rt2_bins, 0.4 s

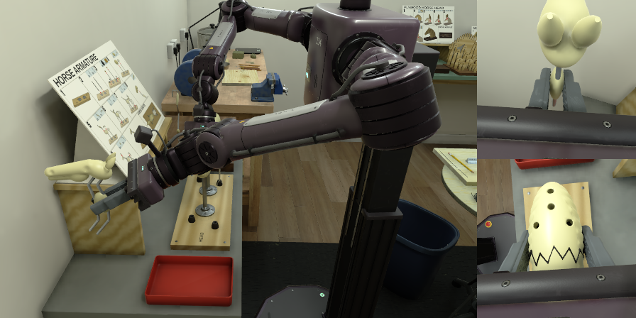R 430 -13 169, 4 51 -86, 100 -8 0, 57. L 611 352 294, 89 17 -42, 19 -98 0, 14. Base. Camera 390 921 705, -6 -87 -49, -100 6 2

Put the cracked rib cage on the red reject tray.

0 128 130 155 128 128 128 146 128 128 128 128 128 128 255 128 128 128
